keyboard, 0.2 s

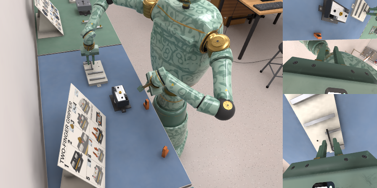R -268 981 1234, 0 100 -1, -97 0 -26, 21. L 93 839 875, -19 82 54, -27 -57 78, 25. Base. Camera 1040, 5 71 70, 100 -7 0

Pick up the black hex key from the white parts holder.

R> f1 w1
